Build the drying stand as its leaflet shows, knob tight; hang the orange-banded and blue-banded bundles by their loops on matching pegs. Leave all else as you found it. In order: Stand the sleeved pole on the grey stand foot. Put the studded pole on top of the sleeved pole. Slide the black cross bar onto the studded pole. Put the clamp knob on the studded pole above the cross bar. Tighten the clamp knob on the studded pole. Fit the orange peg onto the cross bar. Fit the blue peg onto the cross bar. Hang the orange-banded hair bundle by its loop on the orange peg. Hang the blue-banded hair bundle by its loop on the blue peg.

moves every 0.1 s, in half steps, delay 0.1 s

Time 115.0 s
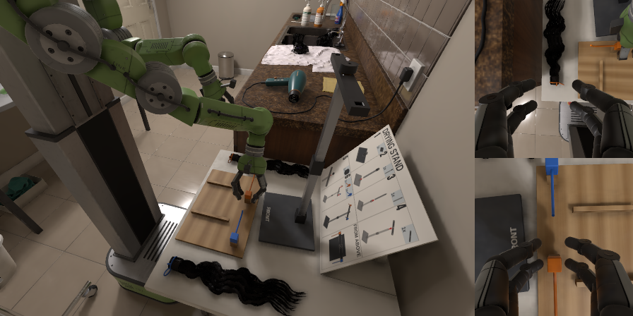C541 R509648372488591461404499527033t518476646i518524647m482524647r482476647e454552371 L489608433536593499472510405051t519534647i518466646m482466646r482534646e393549457

hold
hold
Rm500489500r500512500
R500498500m500481494r500519494
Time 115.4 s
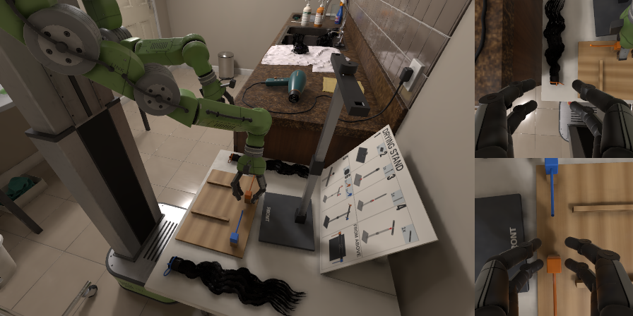C541 R509648372489592461404500527033t518476646i518524647m482524647r482476647e453553371 L489608433536593499472510405051t519534647i518466646m482466646r482534646e393549457

Rm500481493r500519493
Rm500481492r500519492
Rm500482492r500518492
hold
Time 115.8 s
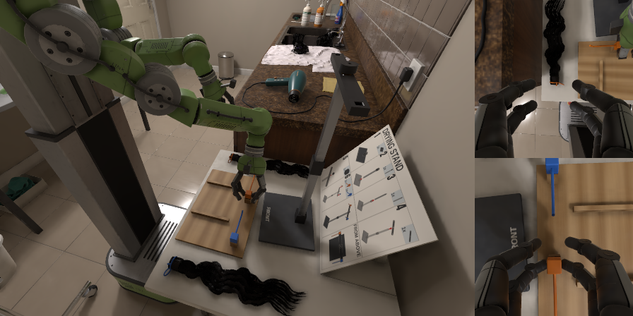C541 R509648372489592461404500527033t518476646i518524647m482516645r482484645e453553371 L489608433536593499472510405051t519534647i518466646m482466646r482534646e393549457

Rm500482492r500518492
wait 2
R499472498
R500444500500498500500
R502420504500490500500
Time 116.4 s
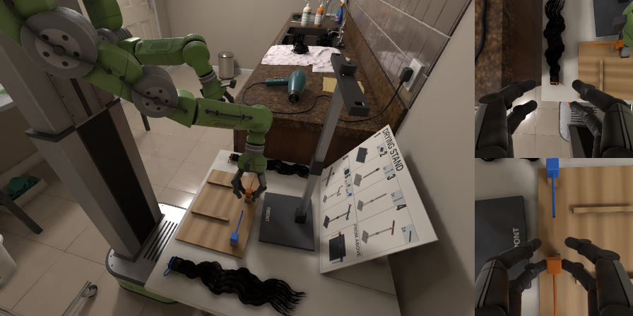C541 R509644372489592462404500527033t518476646i518524647m482516645r482484645e451554371 L489608433536593499472510405051t519534647i518466646m482466646r482534646e393549457

R504404507500482500500
R507398510498476501500
R513398511499472503500
R514398515499470503500
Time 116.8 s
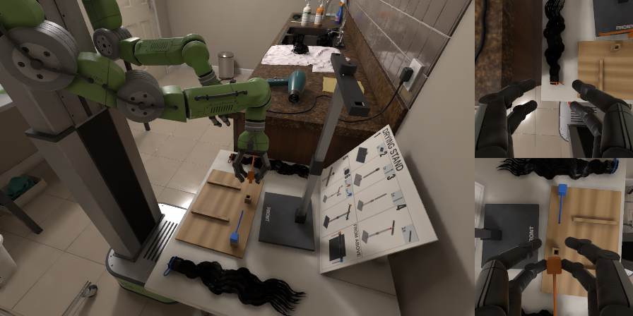C541 R511624374496592461401501512033t518476646i518524647m482516645r482484645e444556369 L489608433536593499472510405051t519534647i518466646m482466646r482534646e393549457

R514396515499468503500
R514396515499468503500
R514396513499468503500
R514398513498468501500
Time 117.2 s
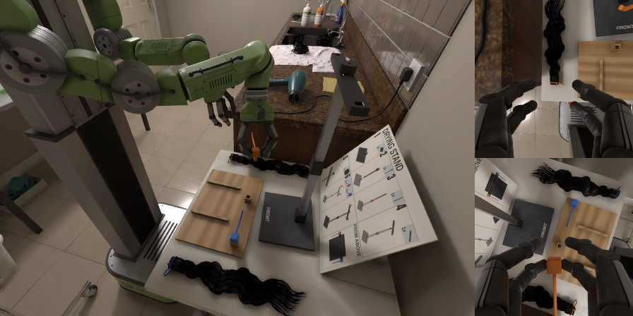C541 R515602377505592461401500488033t518476646i518524647m482516645r482484645e442551369 L489608433536593499472510405051t519534647i518466646m482466646r482534646e393549457

R514398515500468500500
R518398513501466502500
R523400510499466503500
R528404510501466502500
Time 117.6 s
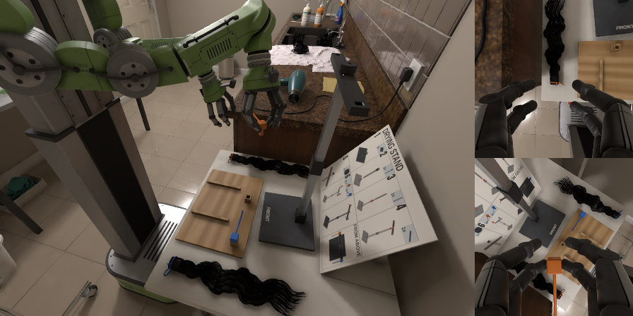C541 R519579380514592464407500463033t518476646i518524647m482516645r482484645e443542371 L489608433536593499472510405051t519534647i518466646m482466646r482534646e393549457

R531406511501464502500
R532412510500464500500
R534416509500464500500
R539420509500464500500
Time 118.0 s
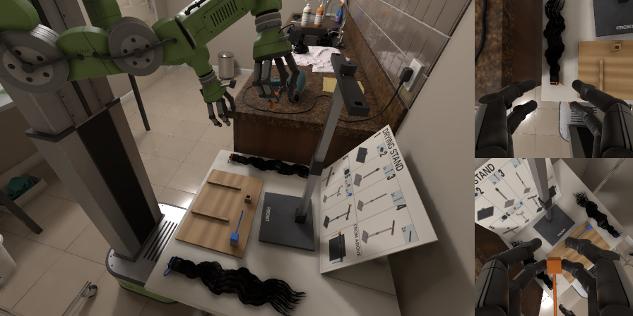C541 R527560383522592469420499440033t518476646i518524647m482516645r482484645e447531372 L489608433536593499472510405051t519534647i518466646m482466646r482534646e393549457

R540424508502466499500
R543428505502466499500
R545432504502464499500
R547434505502464499500
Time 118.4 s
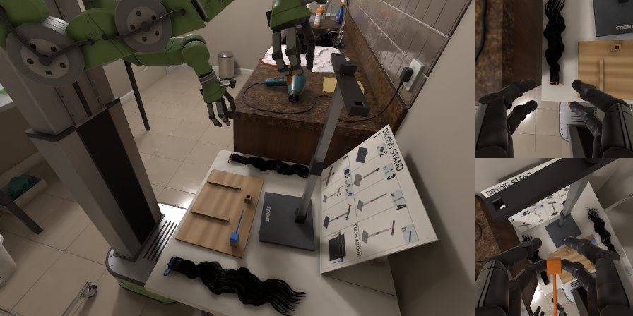C541 R537543385529593476439499421033t518476646i518524647m482516645r482484645e454520373 L489608433536593499472510405051t519534647i518466646m482466646r482534646e393549457

R547436505502464499500
R547436505502464499500
R547438505502464499500
R552448500502468499500
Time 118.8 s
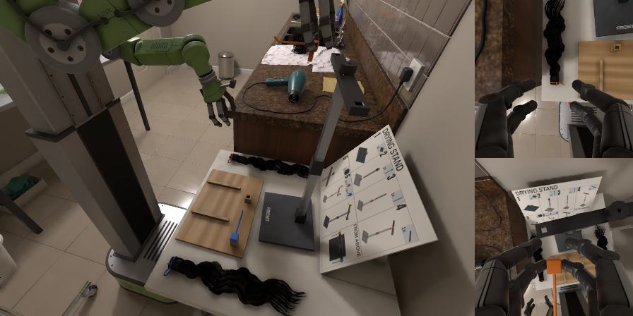C541 R549530387533593486463499407033t518476646i518524647m482516645r482484645e462508373 L489608433536593499472510405051t519534647i518466646m482466646r482534646e393549457

R556464496502474499500
R552486491501484497500
R542502490503492496500
R521508493
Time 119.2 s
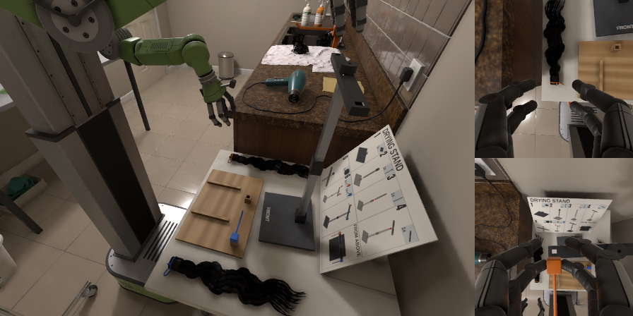C541 R560524386535593491479499402033t518476646i518524647m482516645r482484645e471498372 L489608433536593499472510405051t519534647i518466646m482466646r482534646e393549457

hold
R495500498
hold
hold
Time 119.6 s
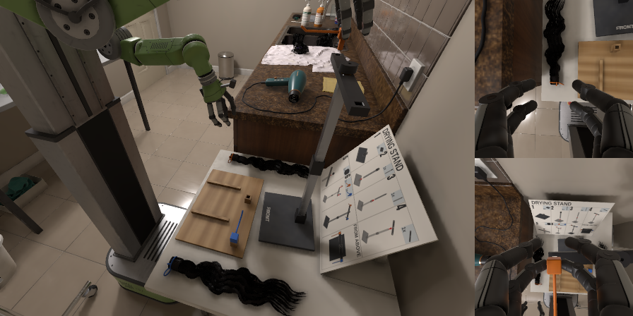C541 R562525386536593493480500402033t518476646i518524647m482516645r482484645e472498371 L489608433536593499472510405051t519534647i518466646m482466646r482534646e393549457

R499500498
R499502498
R498506496501500502500
R496508497
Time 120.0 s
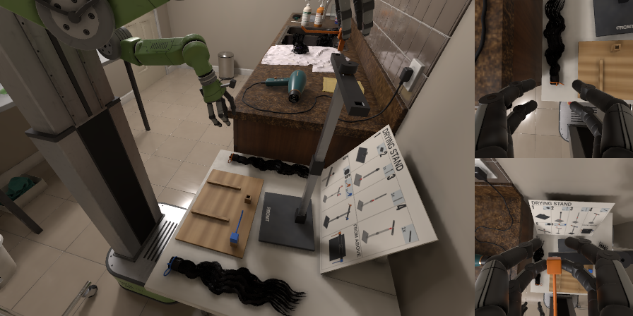C541 R563525386536593493480500402033t518476646i518524647m482516645r482484645e472498371 L489608433536593499472510405051t519534647i518466646m482466646r482534646e393549457

R496508497501500502500
R495508498
R496508497
R496508497
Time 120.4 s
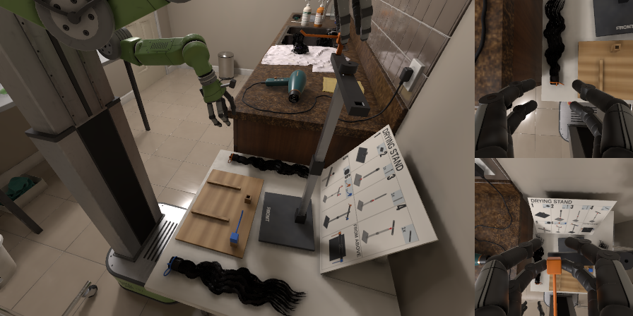C541 R562527386535594493480500402033t518476646i518524647m482516645r482484645e473499371 L489608433536593499472510405051t519534647i518466646m482466646r482534646e393549457

R496510497
R497510499
R497510499
R496508497
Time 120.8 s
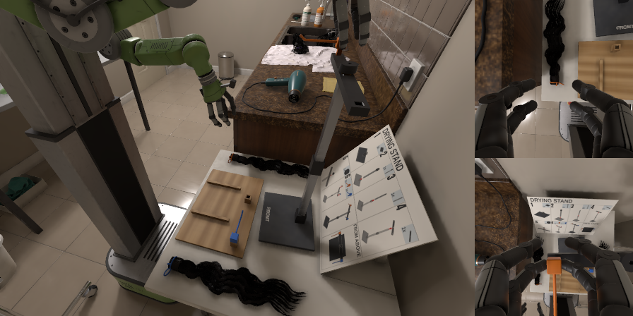C541 R563530386534594493480500402033t518476646i518524647m482516645r482484645e472501371 L489608433536593499472510405051t519534647i518466646m482466646r482534646e393549457

R496508497
R497508499
R496510500
R495508498
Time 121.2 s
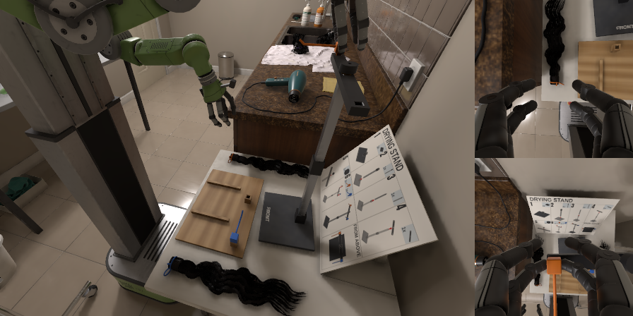C541 R563532386535594493480500402033t518476646i518524647m482516645r482484645e472503371 L489608433536593499472510405051t519534647i518466646m482466646r482534646e393549457

R496506497
R496504497
hold
hold
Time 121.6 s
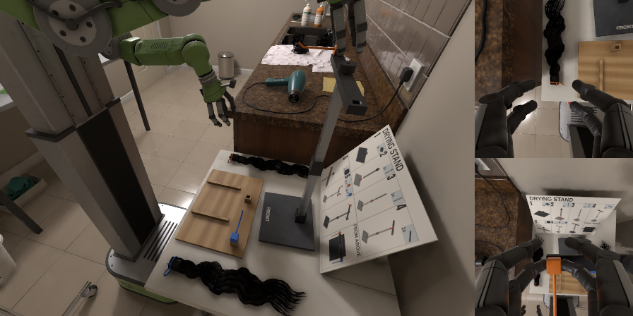C541 R562533386535594493480500402033t518476646i518524647m482516645r482484645e472504371 L489608433536593499472510405051t519534647i518466646m482466646r482534646e393549457

hold
Rt500488500i500512499m500512500r500488500
Ri500512500r500489500
Rm500511500r500489499
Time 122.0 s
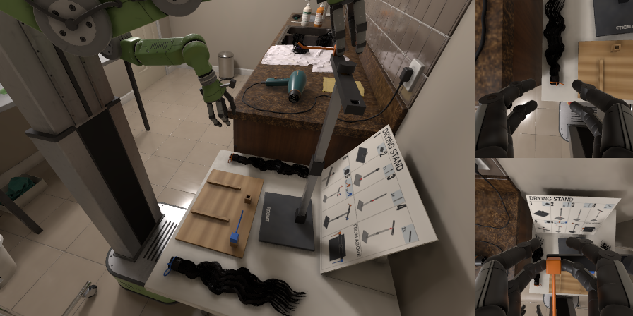C541 R562534386534594493480500402043t518470646i518528647m482518644r482481645e472504371 L489608433536593499472510405051t519534647i518466646m482466646r482534646e393549457

Rm500513500r500487500
Rm500515501r500488500
Rm500517501r500492500
Rm500520502
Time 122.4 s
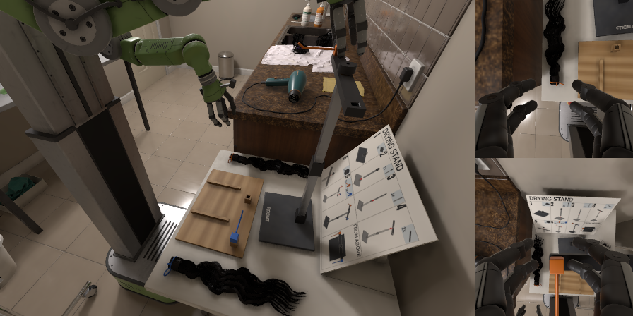C541 R562533386534594493480500402056t518464646i518536647m482531644r482466645e472504371 L489608433536593499472510405051t519534647i518466646m482466646r482534646e393549457

Rm500520501
Rm500515501
Rm500507501
Rm500498502r500500501
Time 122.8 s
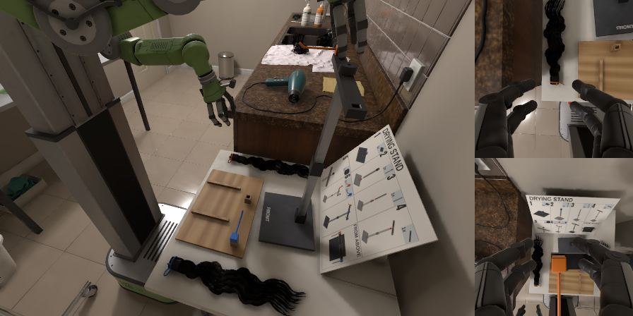C541 R562533386535594493480500402056t518464646i518536647m482547645r482464645e472504371 L489608433536593499472510405051t519534647i518466646m482466646r482534646e393549457

hold
hold
Rm500501501
R499504498
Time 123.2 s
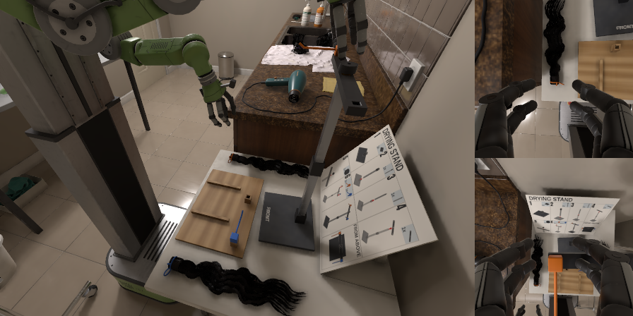C541 R562533386534594493480500402056t518464646i518536647m482541646r482464646e472504371 L489608433536593499472510405051t519534647i518466646m482466646r482534646e393549457

Ri500499500m500499501r500500501
R490488498t500501501m500495501r500501501
R478464496t500500501m500499501r500500501
R454458481t500506499i500490498m500491499r500509499
R425478460502500499500t500514497i500481495m500482496r500519496
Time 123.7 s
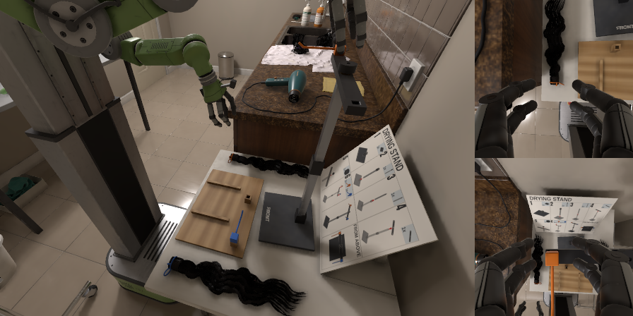C541 R560529385535594493480500402055t518464647i518535647m482538647r482464646e471503371 L489608433536593499472510405051t519534647i518466646m482466646r482534646e393549457

R409502446503502501500t501500500i500501500m500498500r500500501
R408518439501506502500t500496501r500494501
R421540442499516503500
R435564448497526504500t500497500
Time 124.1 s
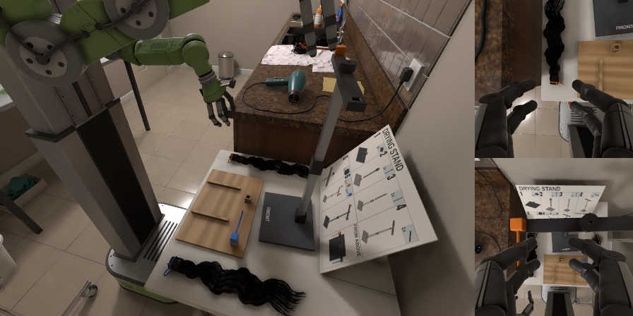C541 R541530374536593493477502403049t519467647i518531646m482533646r482468647e457512364 L489608432536593499472510405051t519534647i518466646m482466646r482534646e393549457

R450580456496532502500
R461586464496536502500i500501500
R466588468496540502500
R466586468498540501500
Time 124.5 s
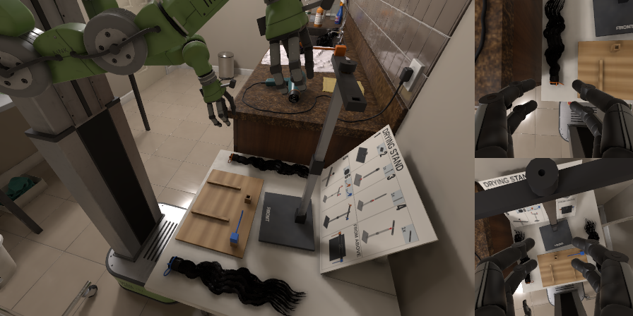C541 R531548365532593483453501412053t519465646i518534647m482535647r482465646e446526361 L489608433536593499472510405051t519534647i518466646m482466646r482534646e393549457

R464588469498538501500
R466588468497538499500
R466586468497538499500
R466586468497536499500
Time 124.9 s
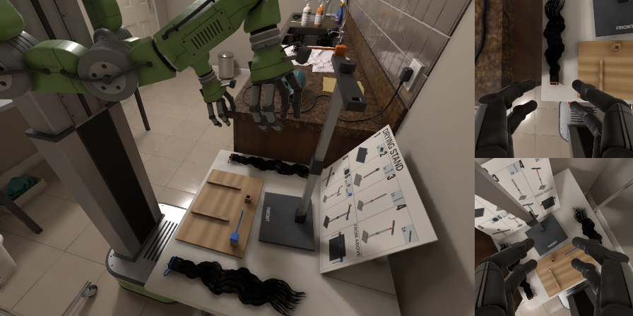C541 R524567357527593474430500429053t519465646i518535647m482535647r482465646e439538359 L489608433536593499472510405051t519534647i518466646m482466646r482534646e393549457

R467586467497536499500
R467586467498538501500
R467586467498538501500
R467586467497538499500
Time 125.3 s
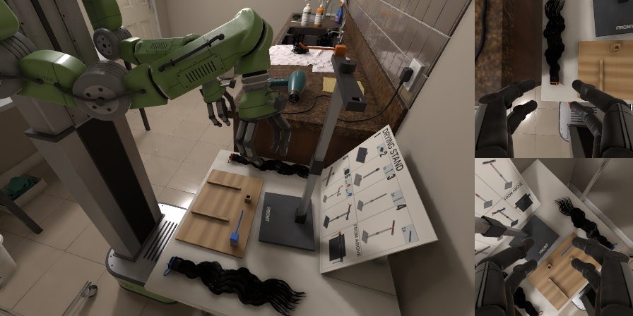C541 R516586350518592466412499452053t519465646i518535647m482535647r482465646e433548357 L489608433536593499472510405051t519534647i518466646m482466646r482534646e393549457

R467586470497538499500
R467586470497536499500
R467586467499536498500
R467586467499538498500
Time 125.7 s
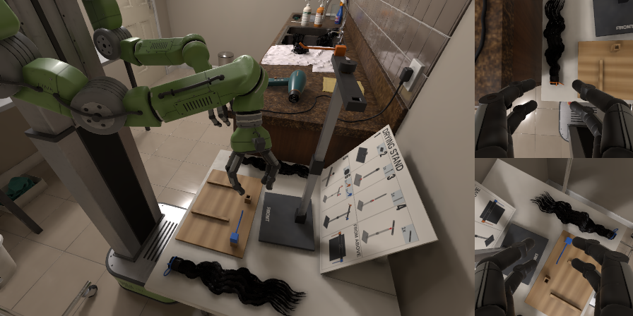C541 R509606343507592461402499479054t519465646i518535647m482535647r482465646e429555355 L489608433536593499472510405051t519534647i518466646m482466646r482534646e393549457

R467586467497538499500
R467584467496538497500
R469580471498534496500
R472574472499532498500
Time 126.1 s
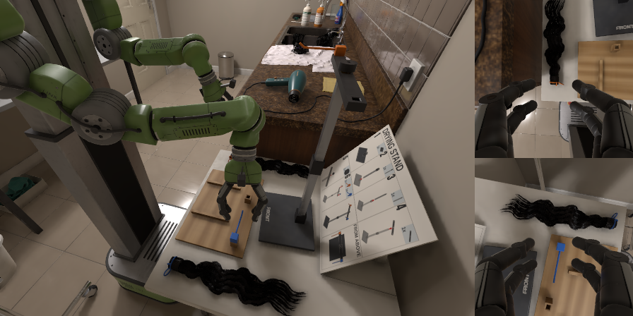C541 R502625336496591458400500508054t519465646i518535647m482535647r482465646e428561354 L489608432536593499472510405051t519534647i518466646m482466646r482534646e393549457

R476562476499528498500
R480548483499520498500
R487528489499512498500
R494510496
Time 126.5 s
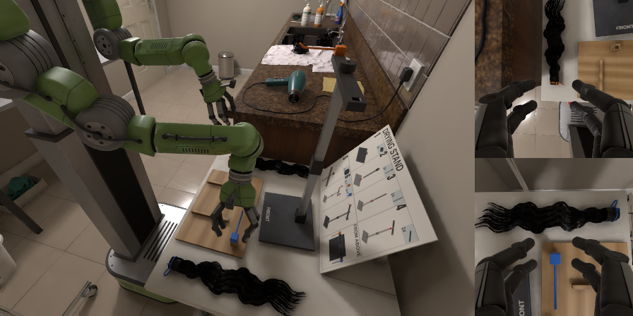C541 R497638331489591459404500526054t519465646i518535647m482535647r482465646e429564352 L489608432536593499472510405051t519534647i518466646m482466646r482534646e393549457

hold
hold
hold
hold
R499510498t500503500i500497500m500497500r500503500
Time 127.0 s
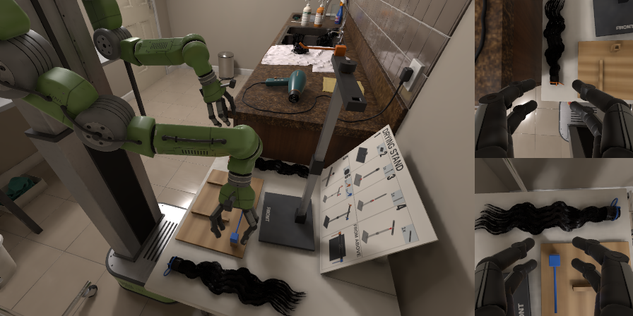C541 R497638331489591459404501527054t519465646i518535647m482535647r482465646e429564352 L489608433536593499472510405051t519534647i518466646m482466646r482534646e393549457

R500524500501500502500t500509500i500491500m500491500r500509500
R498532501t500504499i500494499m500494499r500506499
R498534501t500516496i500477494m500477494r500523494
R498532501500500500500t500502500i500497500m500497500r500502500
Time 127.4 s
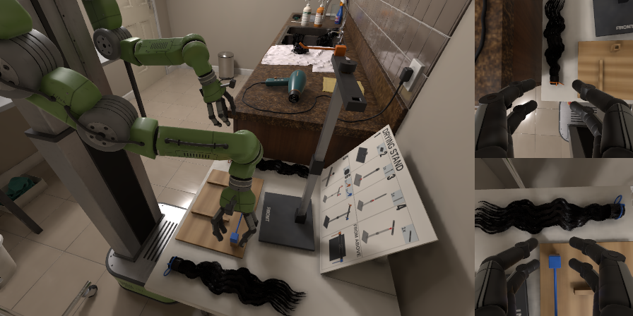C541 R497643331488591459404500527042t519471646i518529647m482529647r482471646e431564352 L489608432536593499472510405051t519534647i518466646m482466646r482534646e393549457

R498522501t500502501i500499501m500499501r500501501
R498510501t500505500i500491499m500491499r500508499
R498502501t500500501i500503501m500502501r500498501
hold
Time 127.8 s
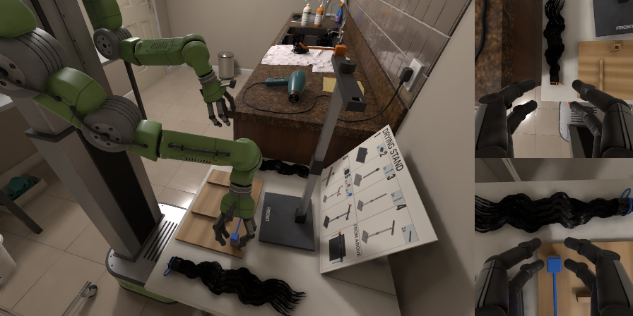C541 R497648331488591459404499527029t519476646i518522646m482522646r482478646e433565352 L489608432536593499472510405051t519534647i518466646m482466646r482534646e393549457

Rm500507502r500493502
Rm500490501r500509501
Rm500481493r500519493
Rm500481493r500519493
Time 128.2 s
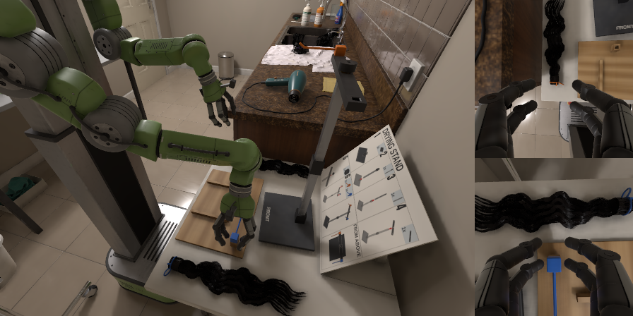C541 R497648331488591459404500527032t519476646i518524646m482523647r482477647e433565352 L489608432536593499472510405051t519534647i518466646m482466646r482534646e393549457

Rm500481492r500519492
Rm500482492r500518492
hold
Rr500518492
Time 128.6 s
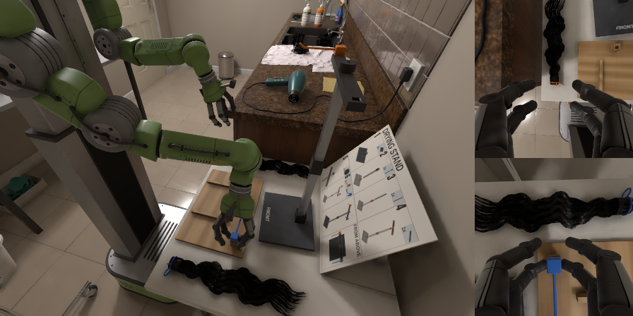C541 R497648331488591459404500527033t519476646i518524646m482516645r482484645e433565352 L489608432536593499472510405051t519534647i518466646m482466646r482534646e393549457

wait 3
R497472499
R500442500500498500500
R504418500500490500500
R507402501500480500500
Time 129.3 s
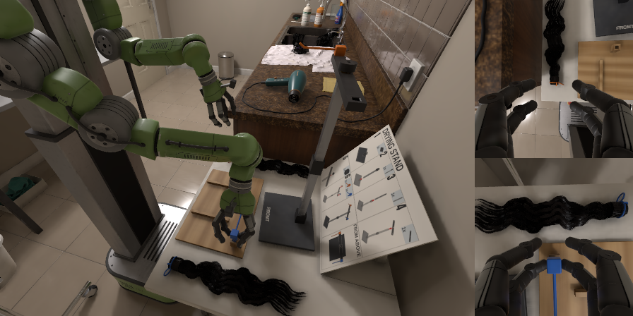C541 R498642331489591459404500527033t519476647i518524646m482516645r482484645e430564352 L489608432536593499472510405051t519534647i518466646m482466646r482534646e393549457

R511394503499470503500
R513394504499466503500
R515394503499464503500
R515394503499464503500
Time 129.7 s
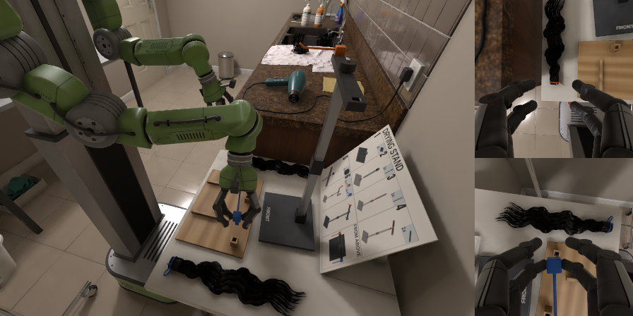C541 R500620332497591458400500507033t519476647i518524646m482516645r482484645e425561352 L489608432536593499472510405051t519534647i518466646m482466646r482534646e393549457

R517394502499464503500
R516394501499464503500
R520396499501464502500
R522398500501464502500
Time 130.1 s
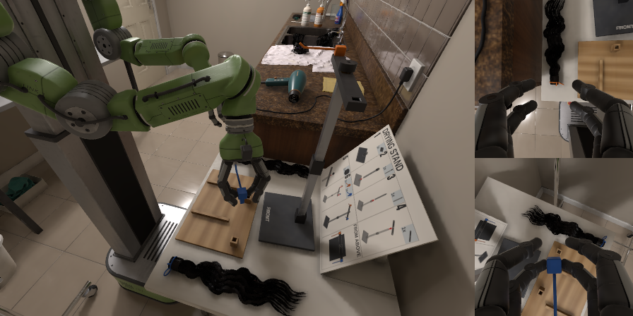C541 R504597332508591459402499479033t519476647i518524646m482516645r482484645e424555352 L489608432536593499472510405051t519534647i518466646m482466646r482534646e393549457

R527400500499464503500
R529404499499464503500
R532406497501464502500
R535408498501464502500
